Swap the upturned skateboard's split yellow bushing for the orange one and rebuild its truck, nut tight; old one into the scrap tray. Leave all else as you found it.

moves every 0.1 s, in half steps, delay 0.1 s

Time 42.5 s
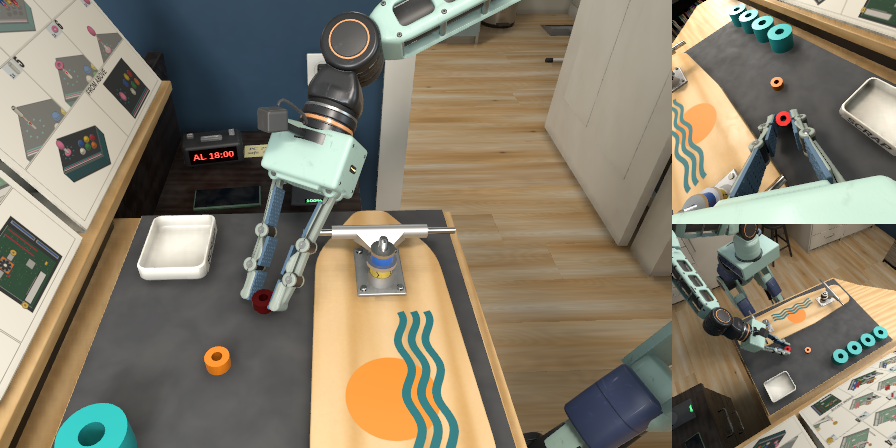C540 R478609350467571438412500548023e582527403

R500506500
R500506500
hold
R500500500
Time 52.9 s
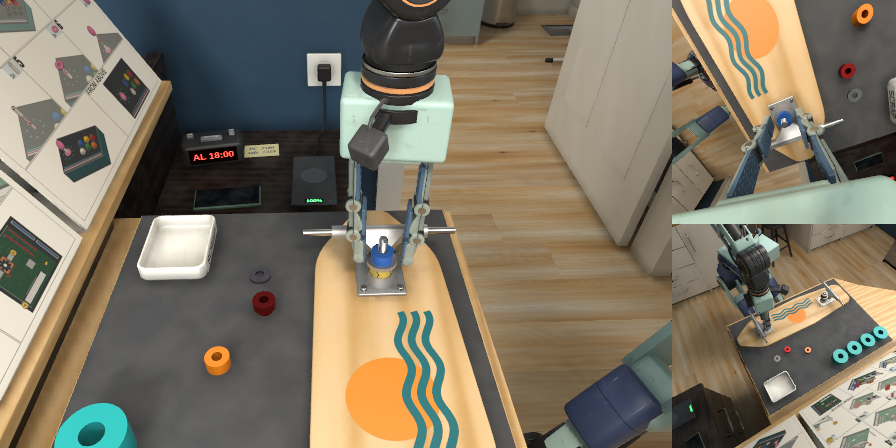C540 R510597356500600500400500509039e588490371

R500500500
hold
hold
hold
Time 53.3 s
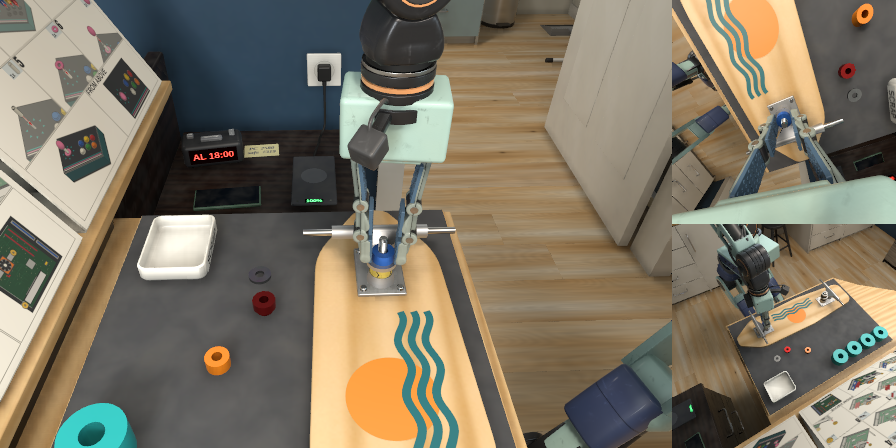C540 R510597356500600500400500509024e588490371

R500500500500500500495
hold
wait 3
R500484500
R500468500
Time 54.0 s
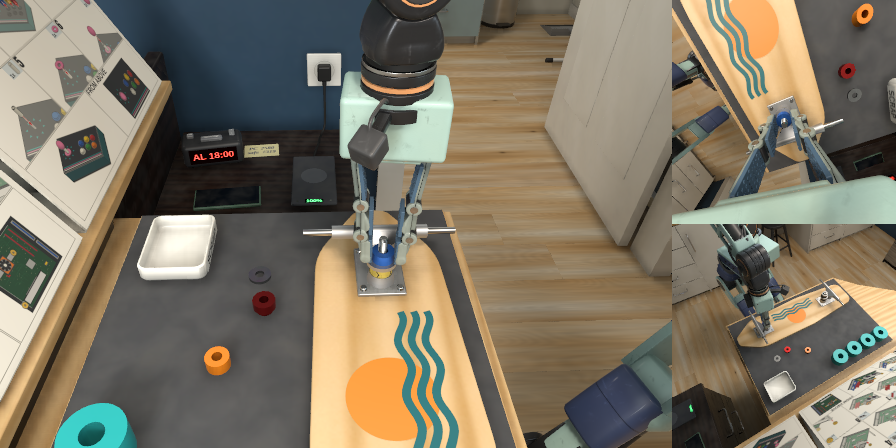C540 R510597356500600500400500509024e588490370

R500456500
R497454502
R483454510
R467462519
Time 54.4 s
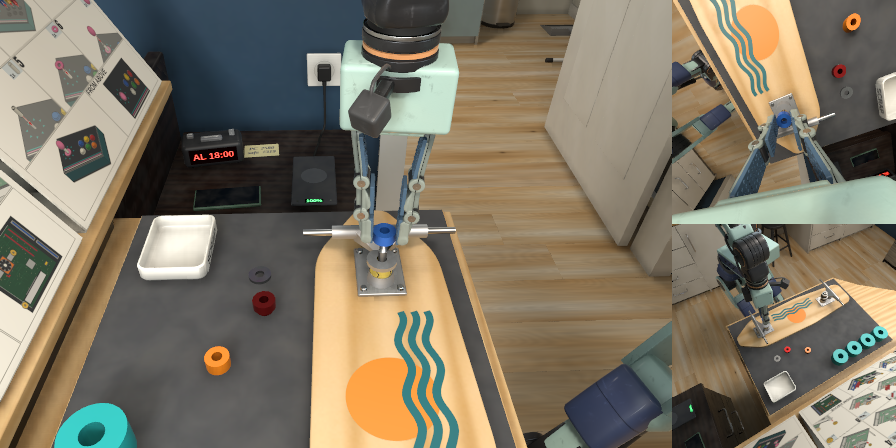C540 R509588356500600500400500509024e591488368

R442480532
R422498544
R413510549
R415514548
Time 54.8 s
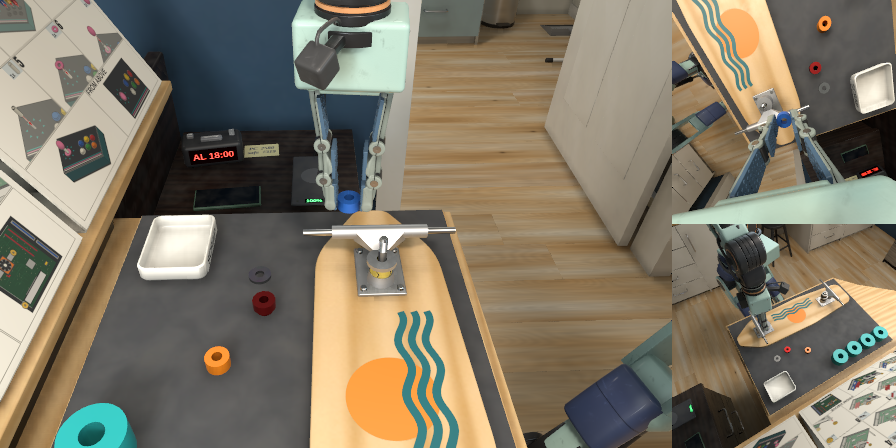C540 R495583364501600499400501509024e578497373

R422528544e435560520
R434550537e443560518
R456574524e460550515
R480588510
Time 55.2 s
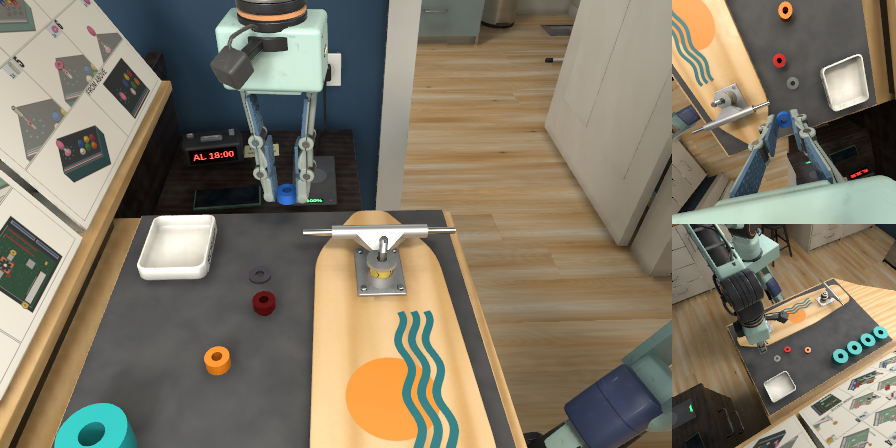C540 R481590372501600500400501509024e567507376

R497576502
R500560500
R500538500
R500524500
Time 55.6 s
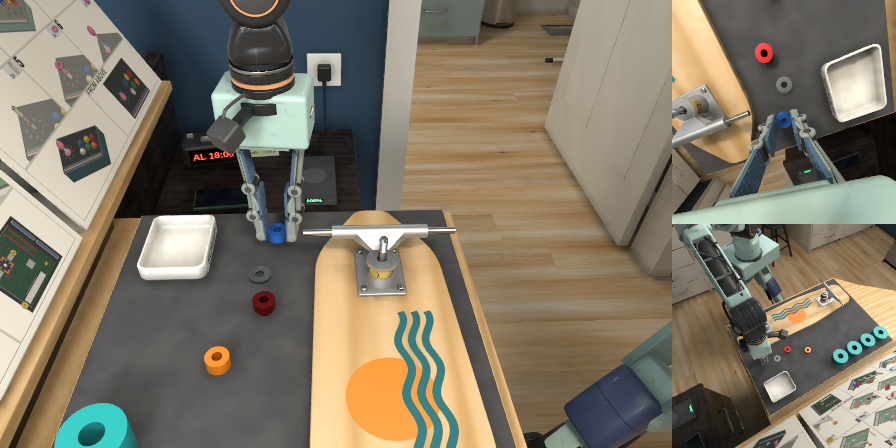C540 R478607374500600500400500509024e562514379

R500512500
hold
hold
R502500499500500500515
hold
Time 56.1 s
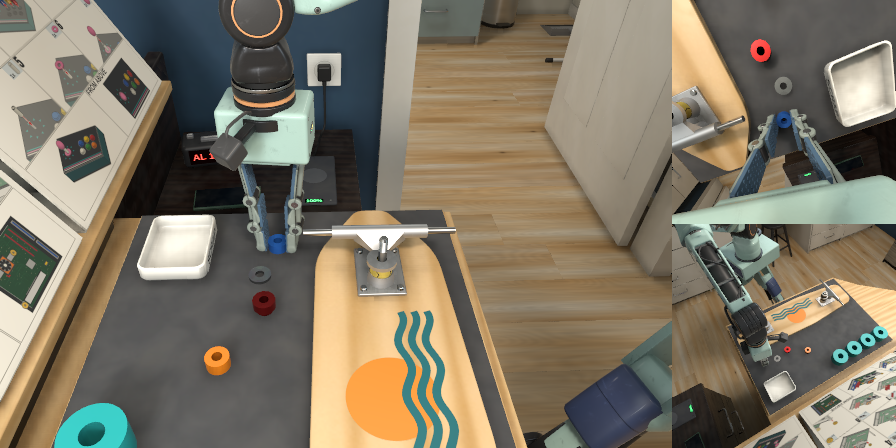C540 R478609374500600500400500509024e562515379

hold
hold
hold
hold
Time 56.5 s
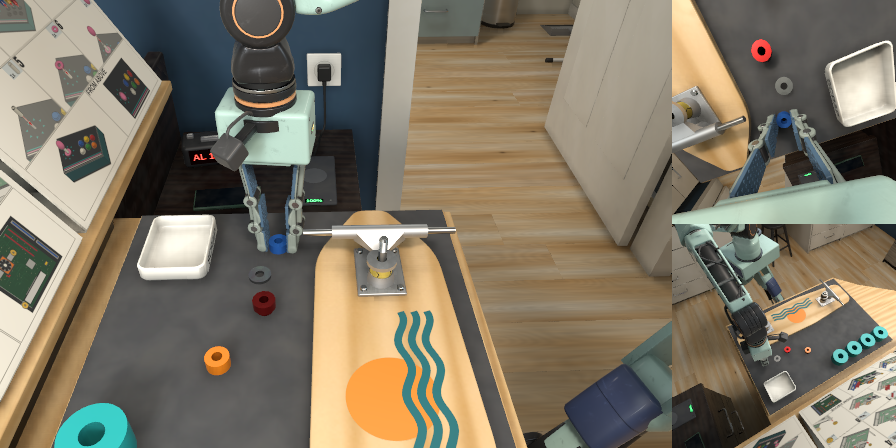C540 R478609374500600500400500509025e562515379

hold
hold
R500496500
R500478500
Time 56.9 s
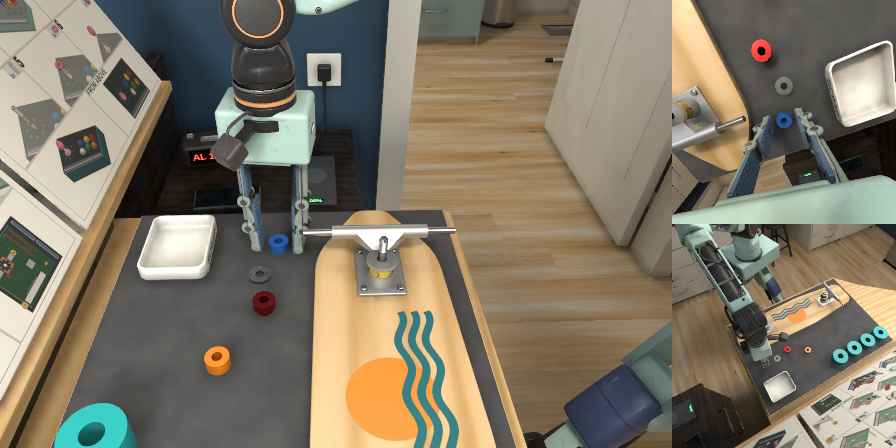C540 R478609374500600500400500509039e562515379

R500456500500502500500
R500432500500514500500
R502418499500530500495e514472485
R515422494500548500500
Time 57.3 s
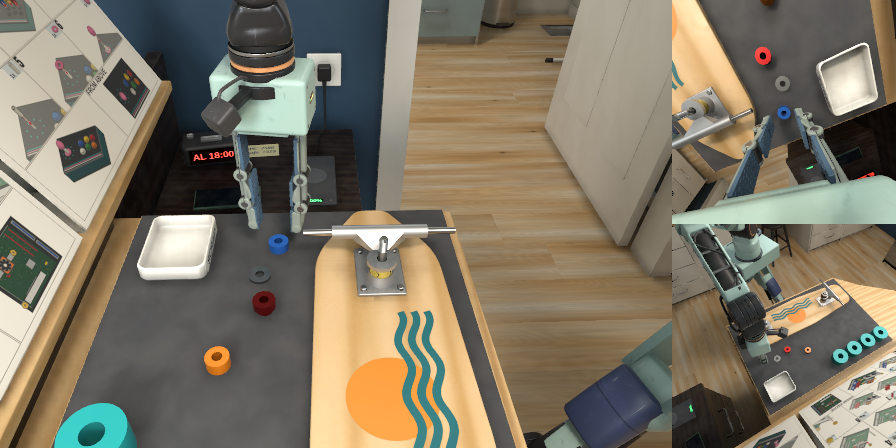C540 R478598374500600500401500517039e564511377

R528438488500562500500
R536462483500576500500
R543484482499586498500
R548494479499592498500
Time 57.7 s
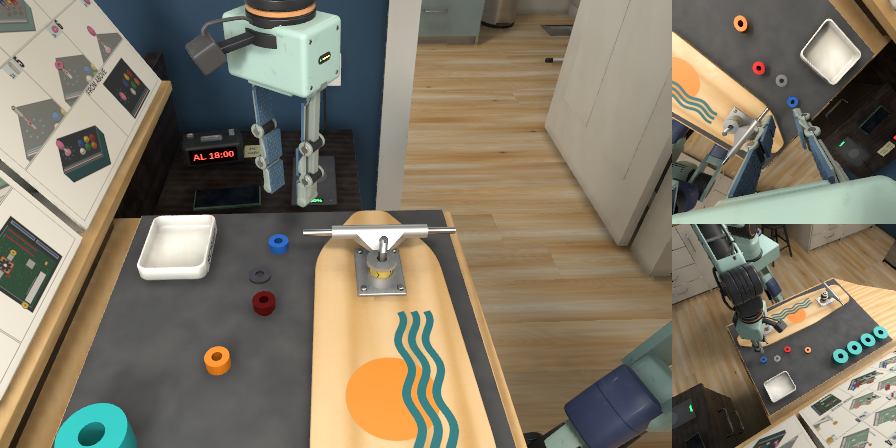C540 R486586370500600500428499569034e572499370

R551498476499592498500e538458470
R549502478499590498500
R544506483499582498500
R529512485500554500500
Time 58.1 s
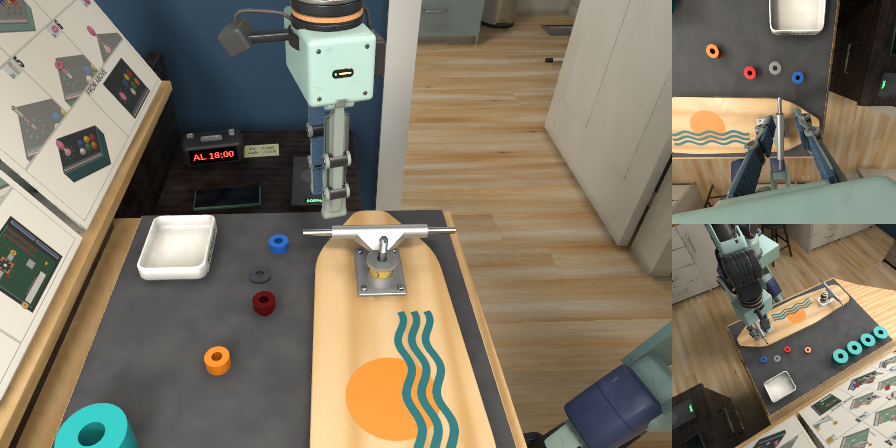C540 R496587366500600500486500599034e580490363

R516518493500526500500
R505514497
R500506500499500498500
hold
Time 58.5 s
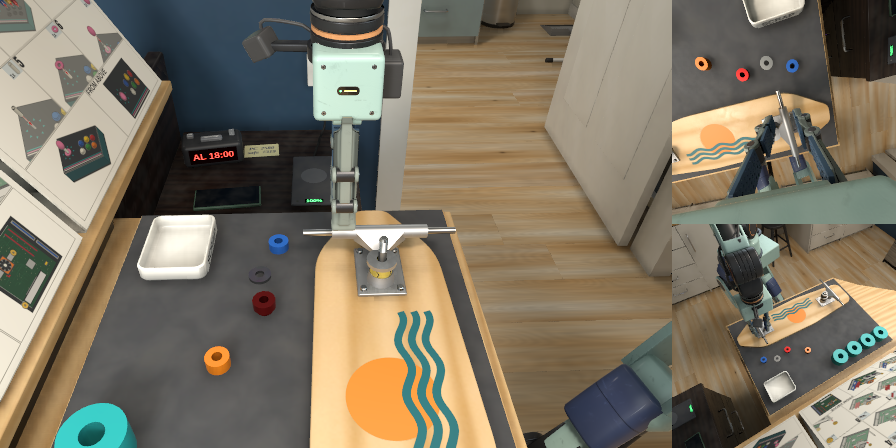C540 R498589364500600500497500600034e581489362

hold
hold
R500512500
R500522500
R502526499
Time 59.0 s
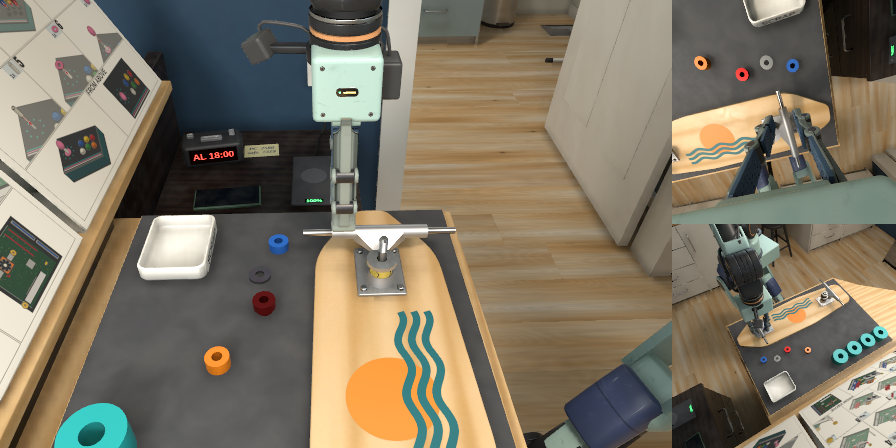C540 R498591365500600500497500600034e580490362

R500526500
R500524500
R500520500
R500512500
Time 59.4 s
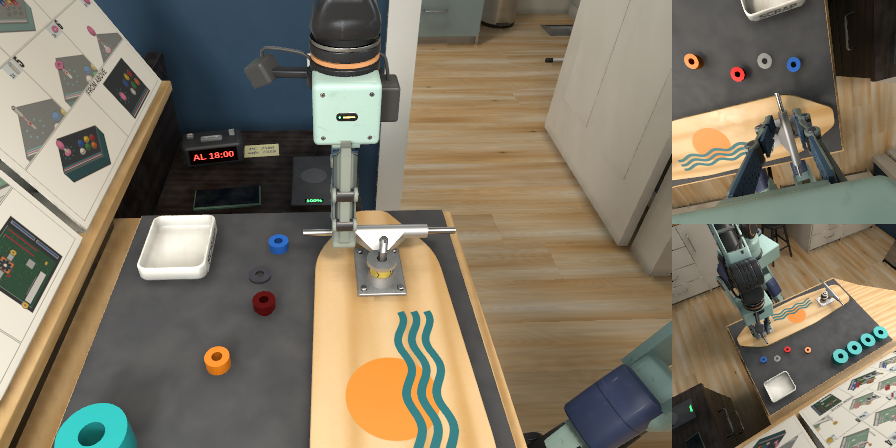C540 R498596364500600500497500600034e579491363

hold
hold
R500500500500500500466
hold
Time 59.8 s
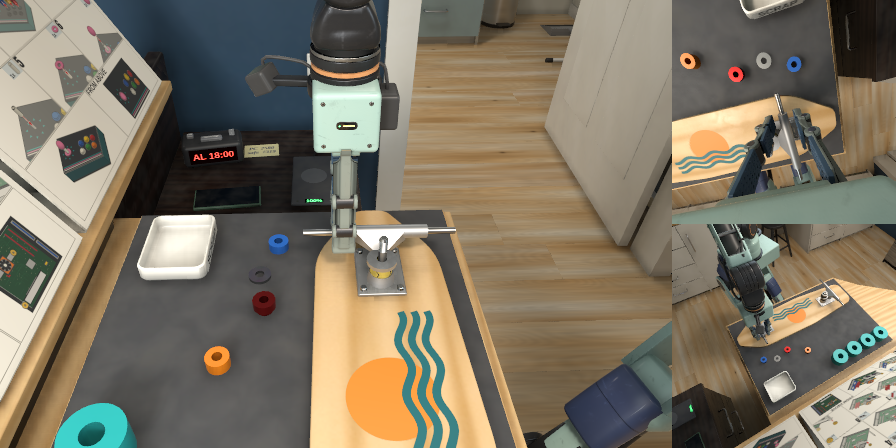C540 R498597364500600500497500600034e578491363

hold
hold
hold
hold
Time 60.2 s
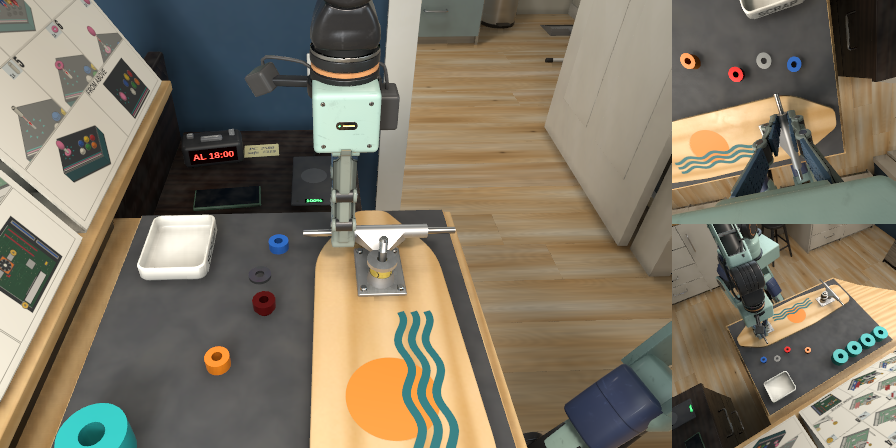C540 R498598364500600500497500600015e578491363

hold
hold
R501482502
R501462502
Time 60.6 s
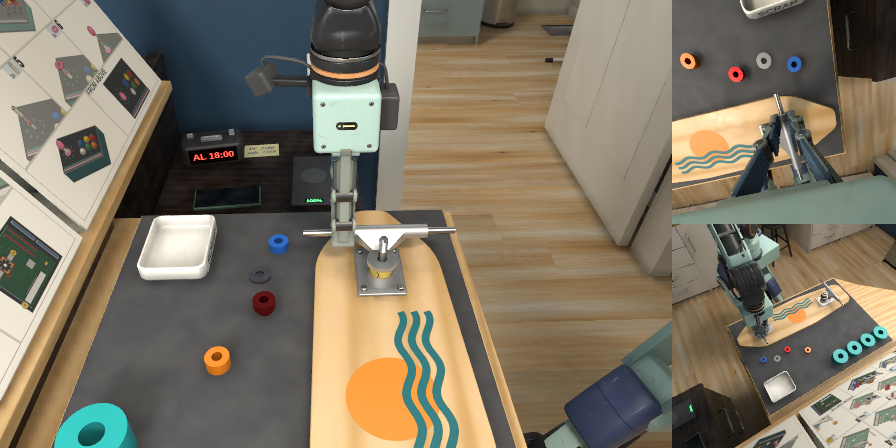C540 R499597364500600500497500600015e579491363

R502450499
R499446498e516490495
R500448500
R501450497500500500500
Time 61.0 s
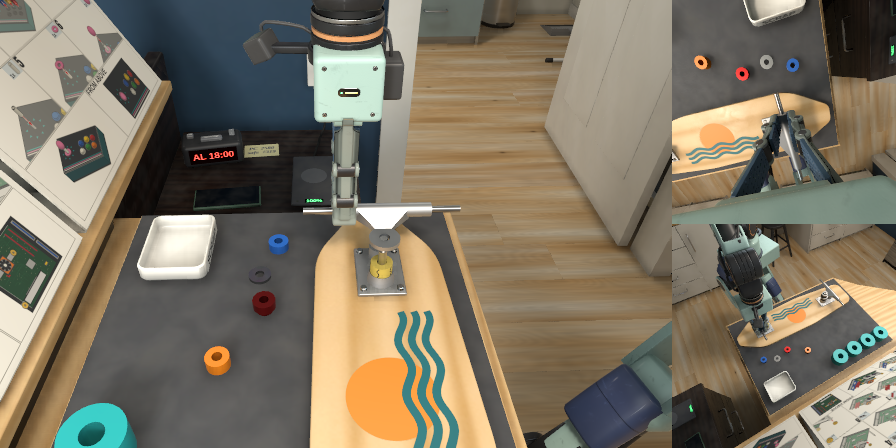C540 R499587365500600500497500600015e582488361

R498460473505500504500
R496470446510500508500
R496484423512500512500
R493498411514500515500
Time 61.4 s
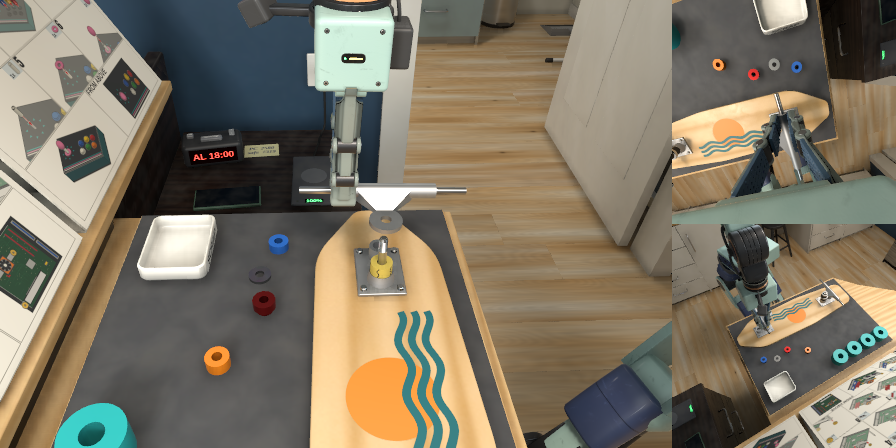C540 R498579359496600504497496600015e585485356

R492518409521500523500
R495536417528500528500
R496550430529500529500
R495558440525500527500
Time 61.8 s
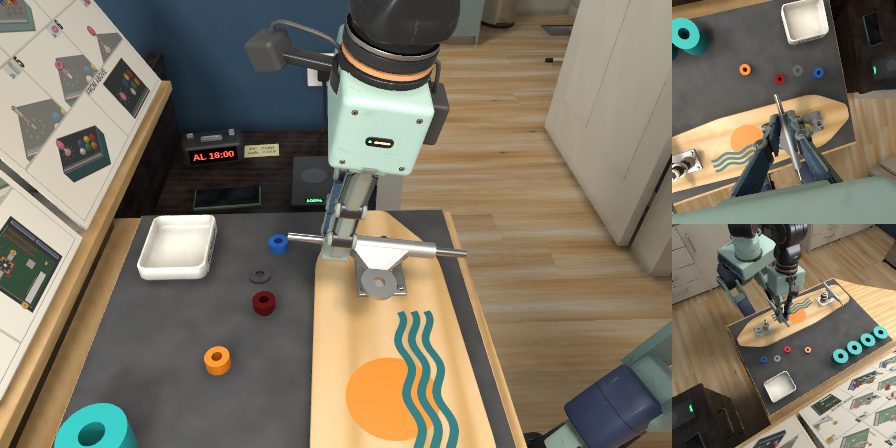C540 R497583340481596519499480598015e589480343

R497554464514500515500e475508485
R499548487503500505500
R501538502
R500524500
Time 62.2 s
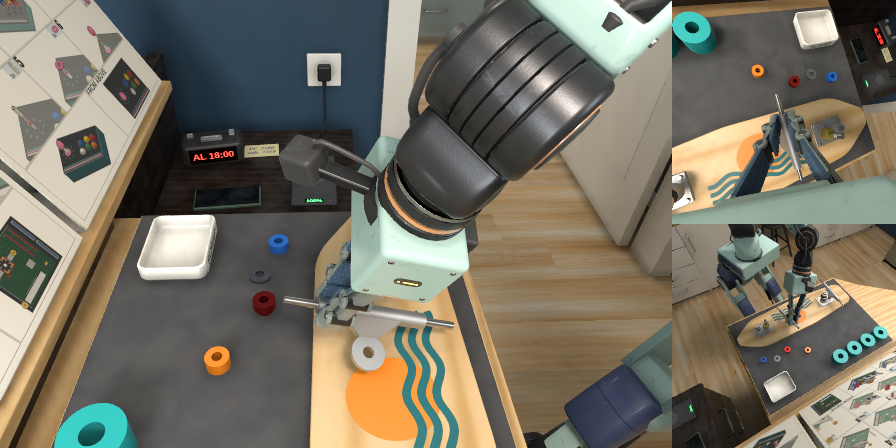C540 R496595332468590531503468595015e584481337

R500510500
hold
hold
R500500500500500500519
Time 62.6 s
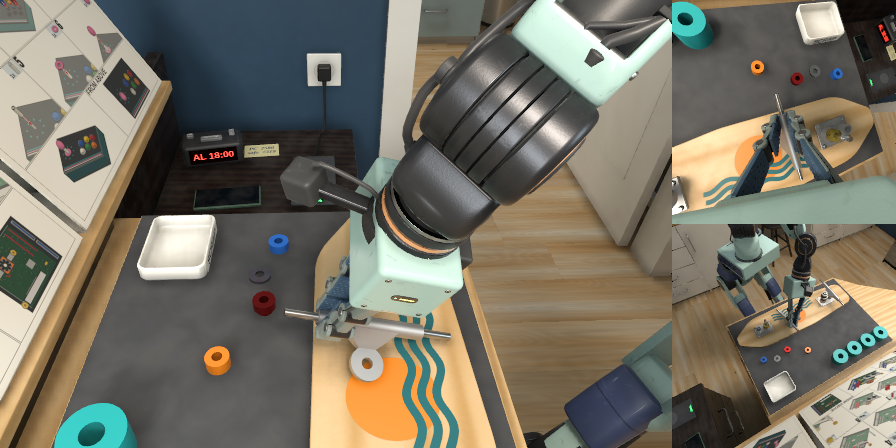C540 R496598332468590530503469595015e583482338

hold
hold
hold
hold
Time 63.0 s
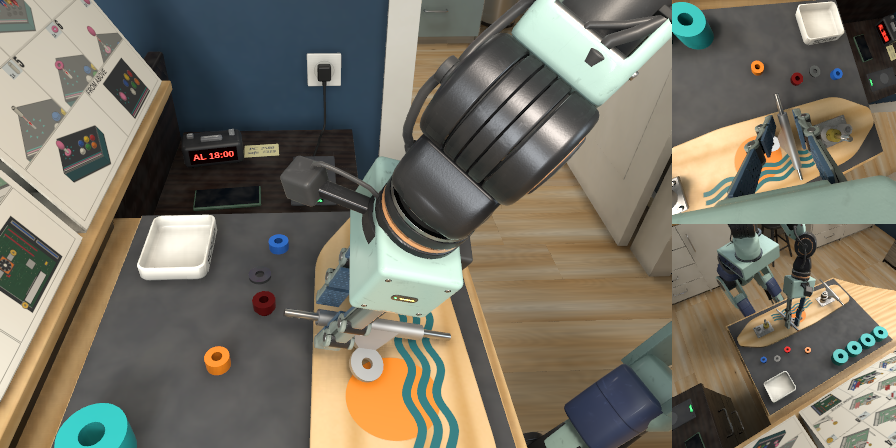C540 R496598332468590530503469595034e583482338

hold
R505490497
R511472491
R519452489500496500505
R527438491500492496500
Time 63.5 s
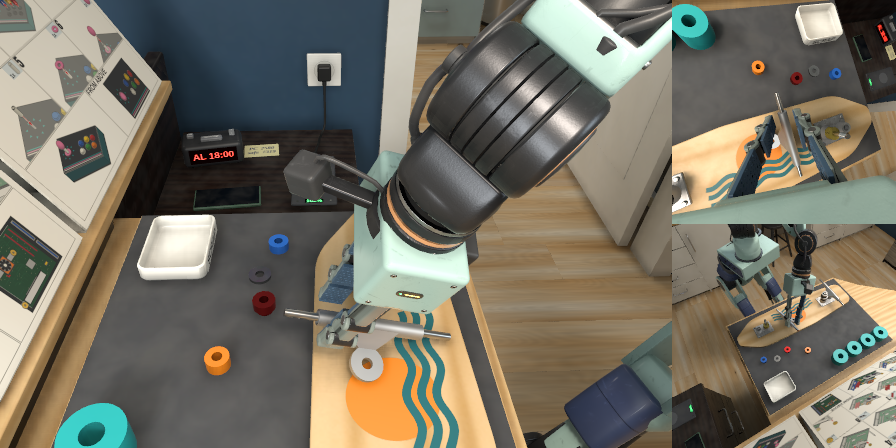C540 R497594330468590530502469595034e588480336

R527446507497478488500
R521474532495458480500
R517494553494444474500
R517500560492438470500
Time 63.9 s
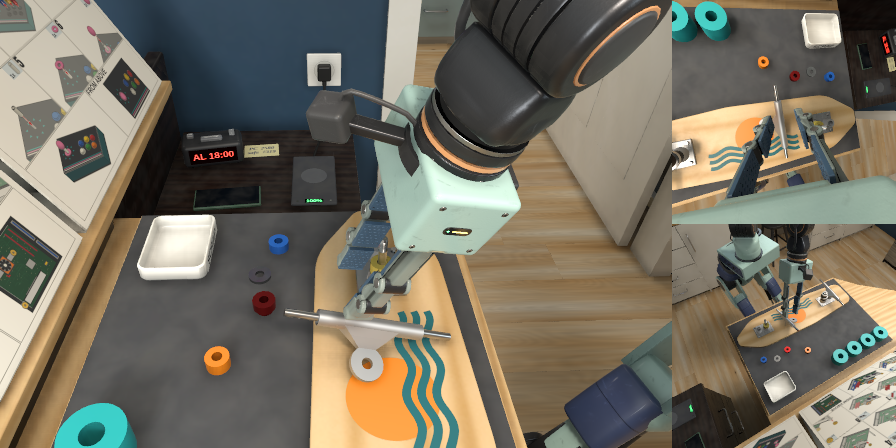C540 R503585334472594521477472593039e598477338

R517502560492438470500e491508552
R518502561493440472500e483514561
R518502561494442474500e478520564
R518502557494442474500
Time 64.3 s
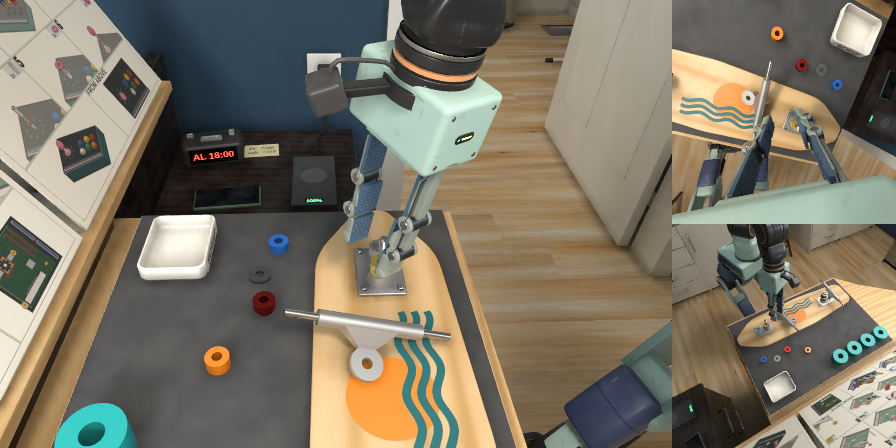C540 R507585347487599505434487574039e595480350

R513508546497454479500
R507518528497472488500
R504518511499488494500
R503510505501496497500
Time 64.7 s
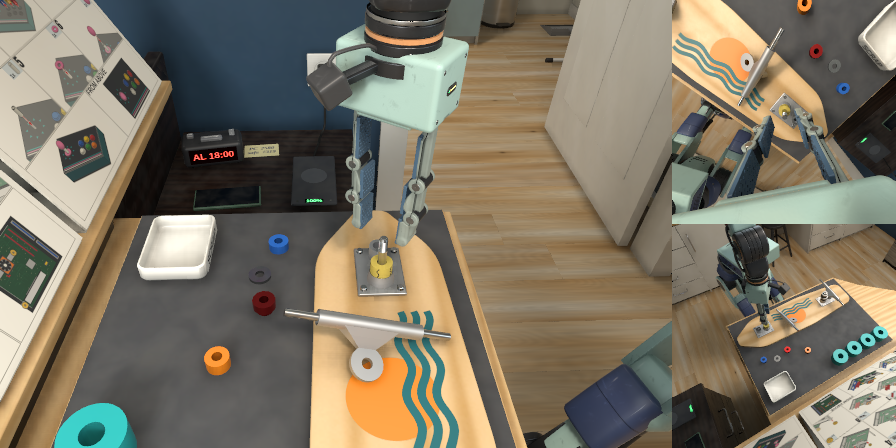C540 R509588355500600499415500552039e590484358

hold
hold
hold
hold
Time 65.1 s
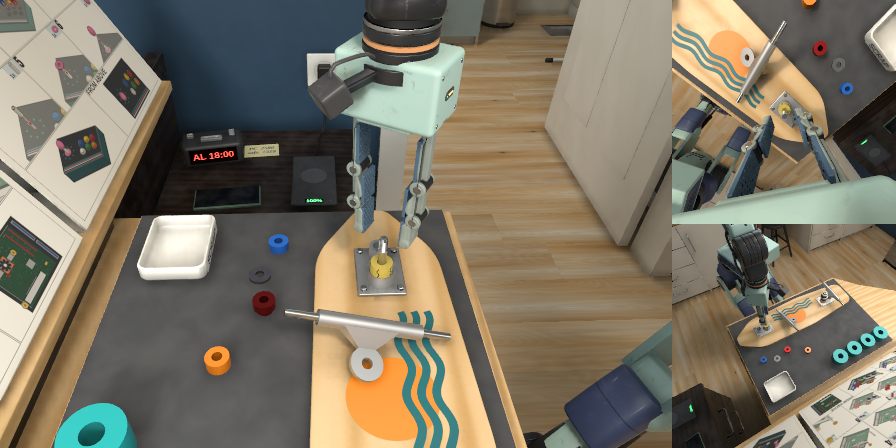C540 R510588356500600500414500551039e590484358

R500512500
R499524498
R500532500
R500534500
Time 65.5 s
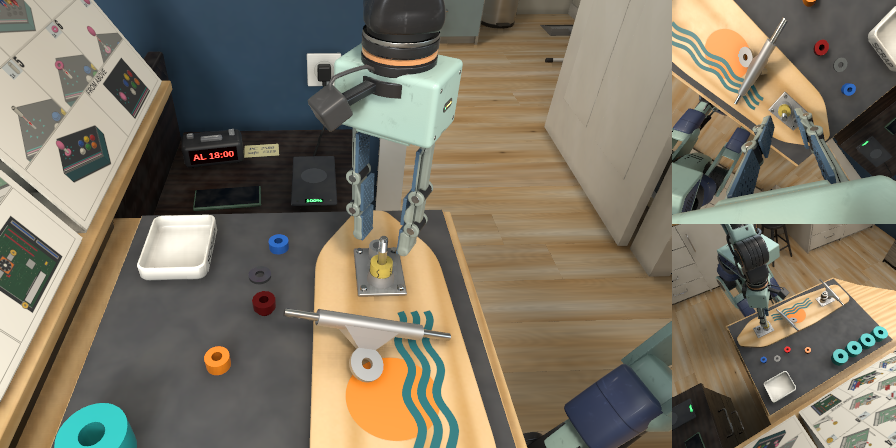C540 R510593356500600500414500551039e589485360

R498534501
R500534500
R500528500
R500520500
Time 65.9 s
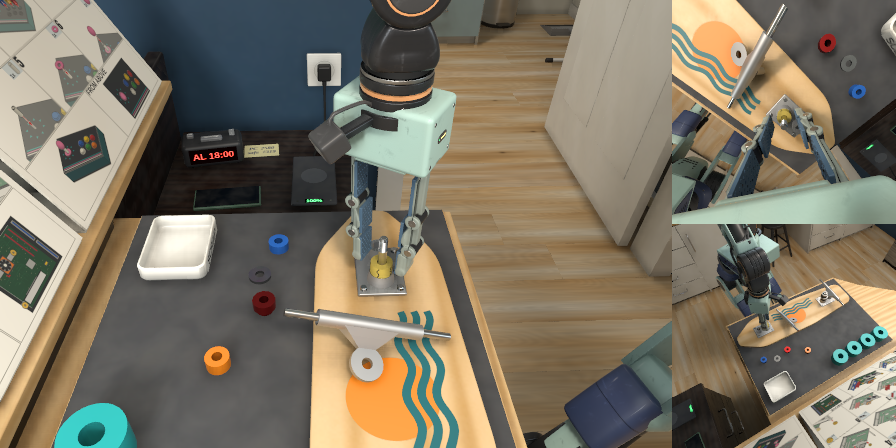C540 R509600356500600500414500551039e586487362

R500510500
hold
R500500500
R500500500500500500481
hold
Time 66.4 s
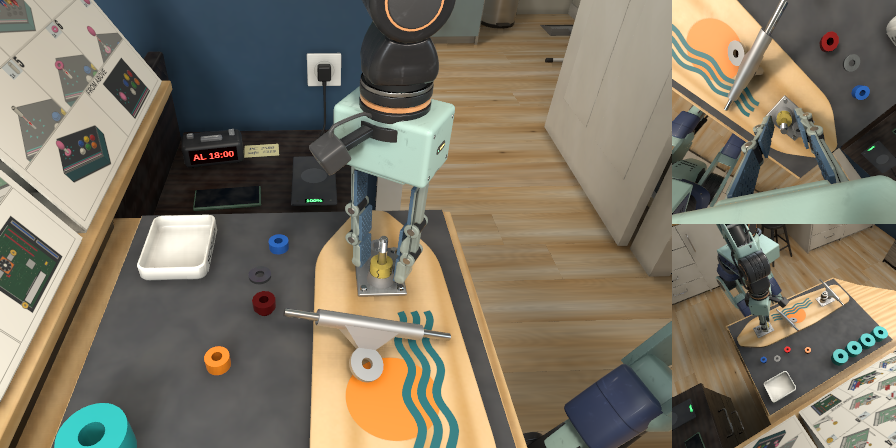C540 R509601356500600500414500551039e585487362

hold
hold
hold
hold
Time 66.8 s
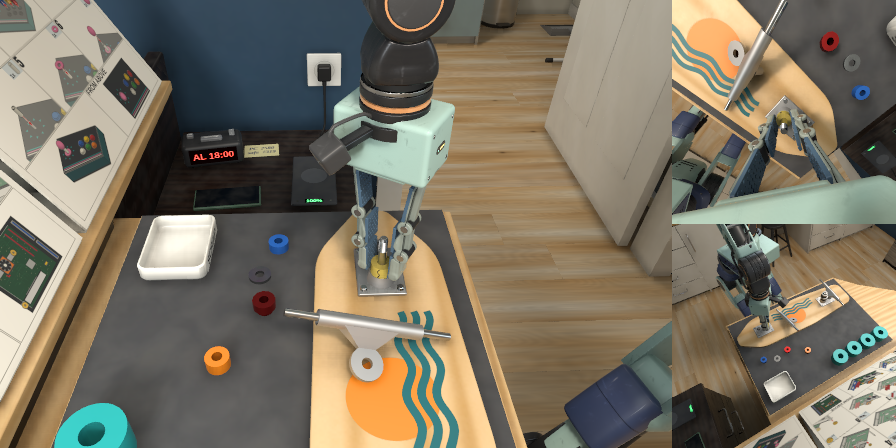C540 R509601356500600500414500551024e585487362

R500502500500500500495
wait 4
R500486500
R500470500
R500456500
R500454500
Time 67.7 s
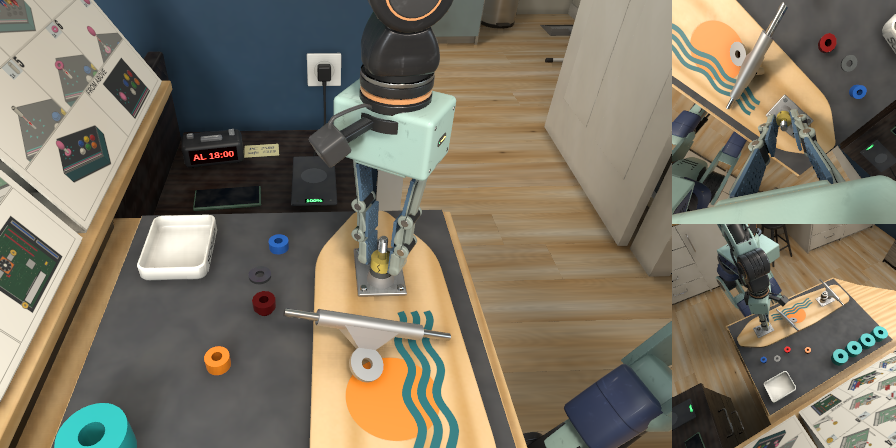C540 R510597356500600500414500551024e588486360

R500454500
R496454500e513492495
R478456506500504500500e498502504
R456464512501510502500e478512513
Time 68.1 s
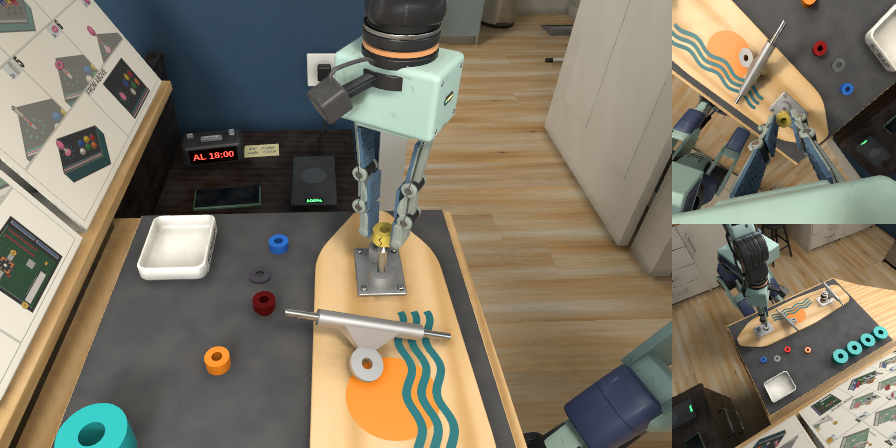C540 R509587356500600500414500552024e590484358

R427486518499514503500e449530524
R405504524499518503500e428546527
R398516524500518504500e421554524
R394516526501520506500
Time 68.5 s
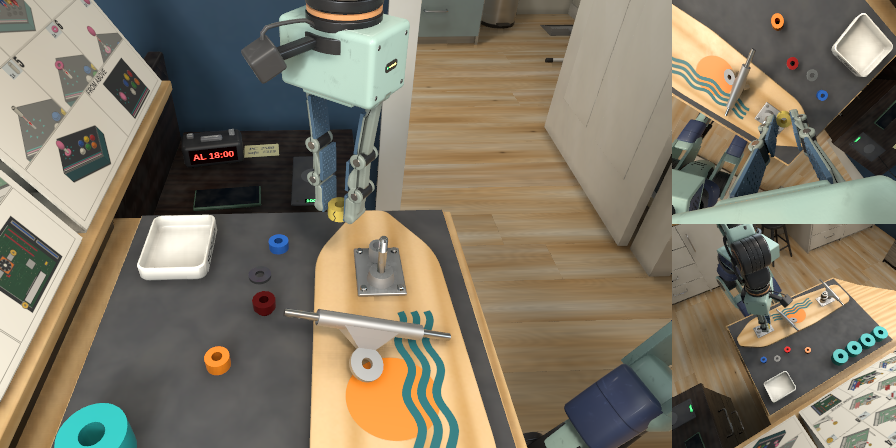C540 R495584360499600500420500560024e580490363

R397514526501520506500
R397514526501520506500
R397514526501520506500
R397518526501520506500
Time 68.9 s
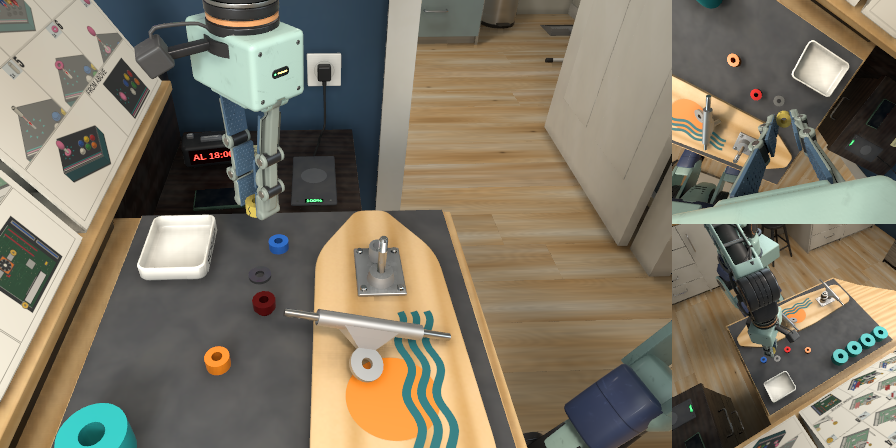C540 R469587366496600500431497572024e556509364

R408536522501518506500
R425552519501514506500
R456550512501508506500
R481538504
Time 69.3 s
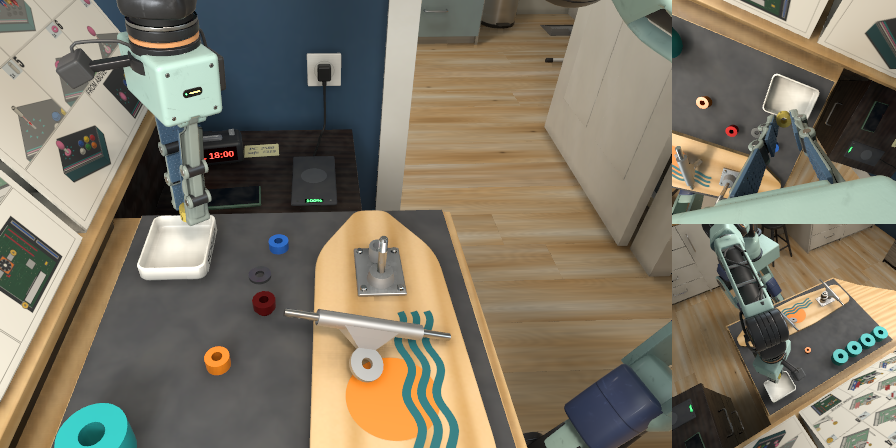C540 R451596371494600501440496580024e543527360

R494520501
hold
hold
hold
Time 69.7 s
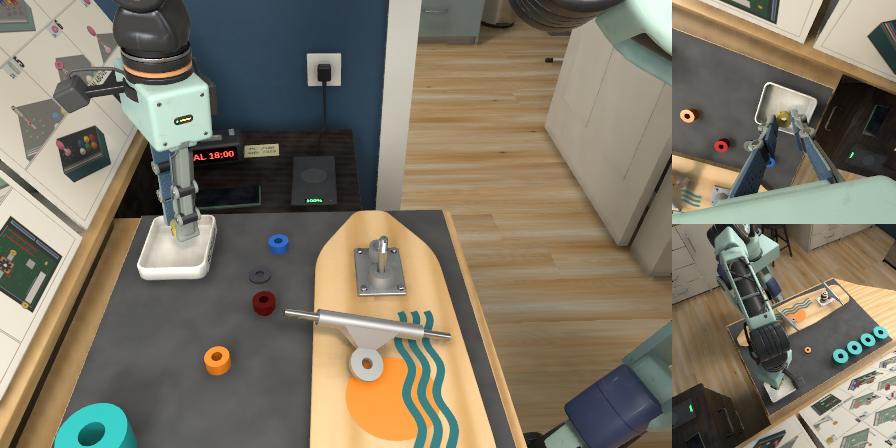C540 R450600371492600502441494580024e543528360

R500500500
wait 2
R500508500
R502514499
R503518501
R501516502
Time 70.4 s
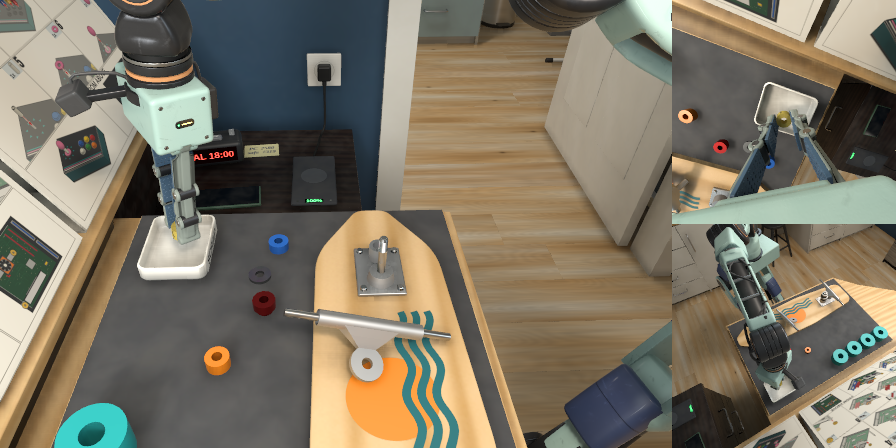C540 R450602371492600501441494580024e543528361

R498516501
R500516500
R500514500502502499500
R500512500
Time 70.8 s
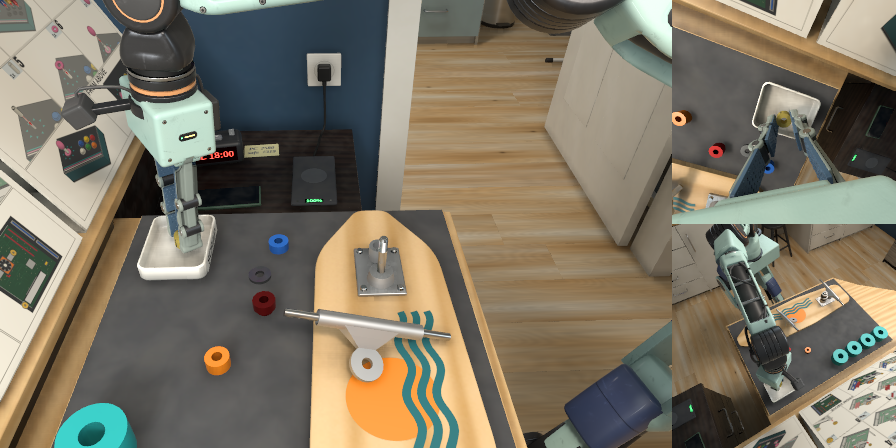C540 R450605371492600502441494580024e543529361

R499510498500500500500
R500510500
hold
hold
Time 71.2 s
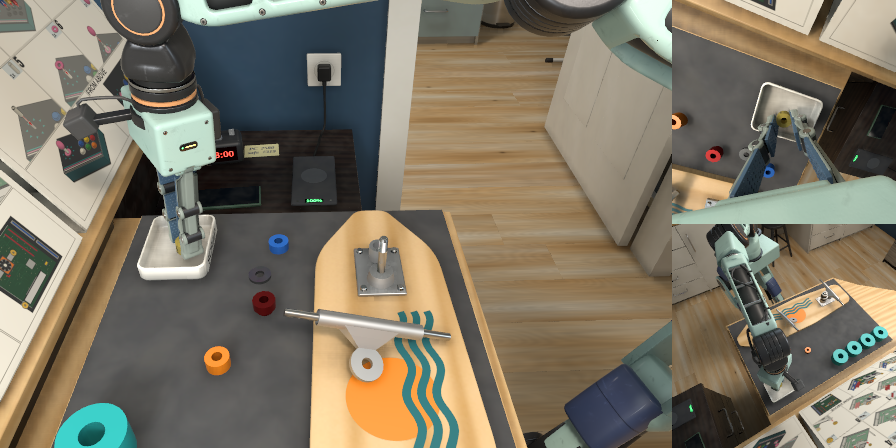C540 R450607371493600502441494581024e542529361

hold
R500500500500500500510
hold
hold
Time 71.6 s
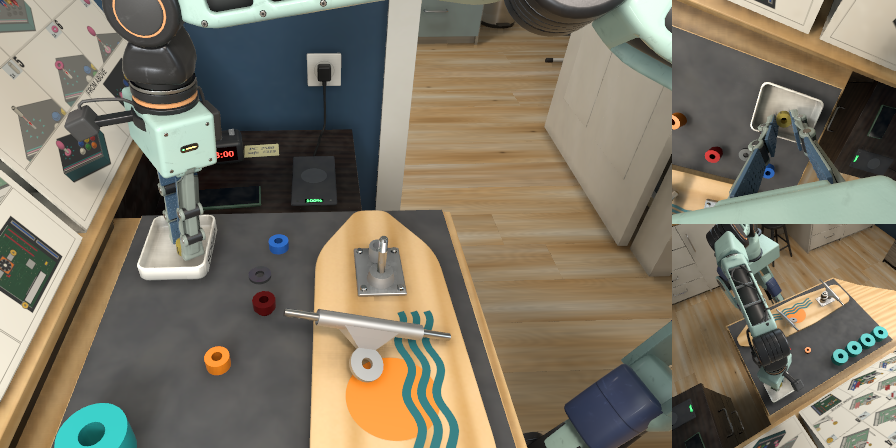C540 R450608371493600502441494581031e542529361

hold
R500496500
R500484500
R501470497500498500505
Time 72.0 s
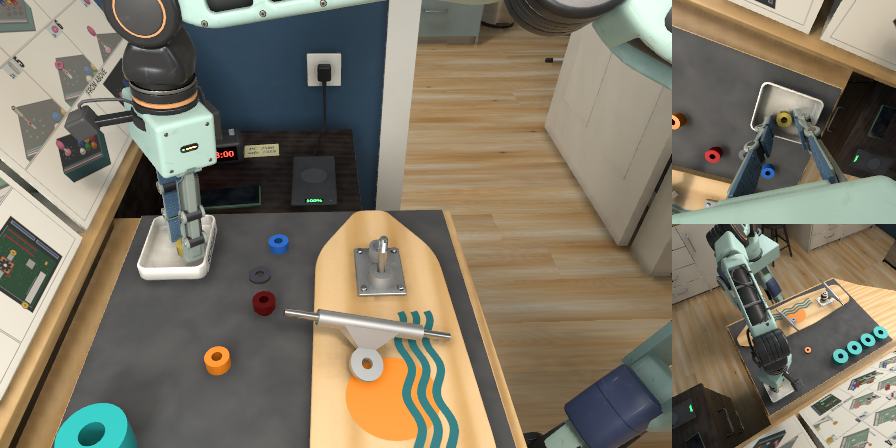C540 R450607371493600502441494581034e543529361

R507456484499490498500
R515452466500480496500
R524468442500478496500e514468492
R533490422500478496500e519460493
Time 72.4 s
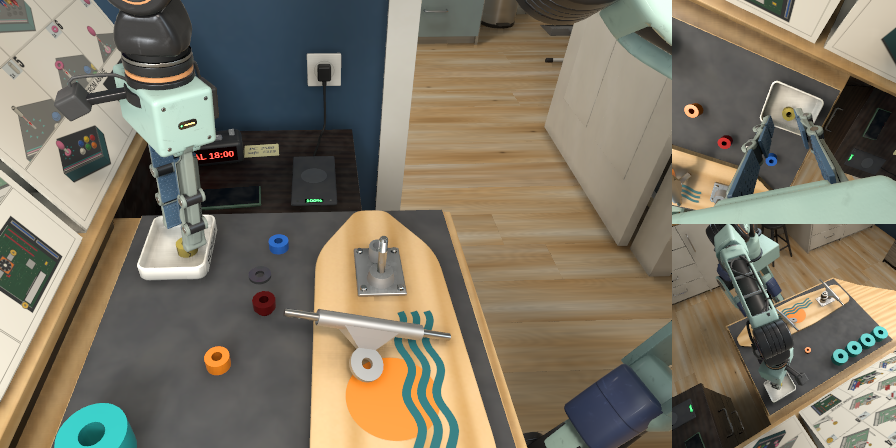C540 R452598366494600501434495575039e545523359

R535498414500478496500e521458488
R535498414500480496500e515462482
R535502414500480496500e514468480
R537502413500480496500e511474479
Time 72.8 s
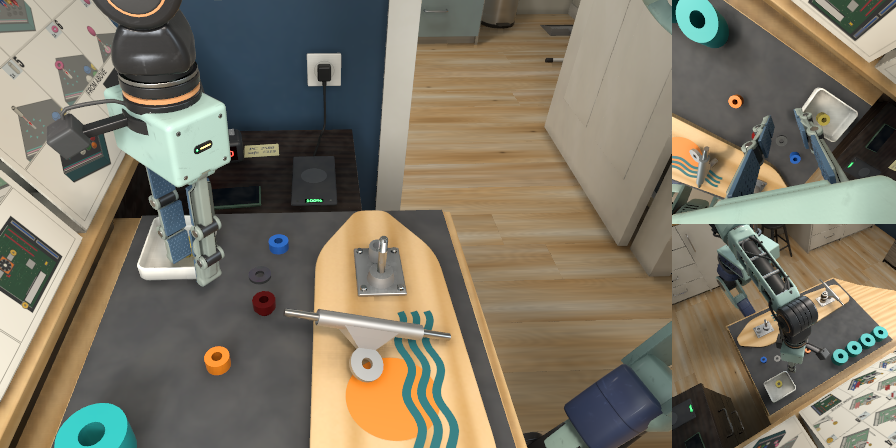C540 R460598347497600501422497563039e549514356

R534506417500480496500
R528514430500482496500
R517524458
R507526484
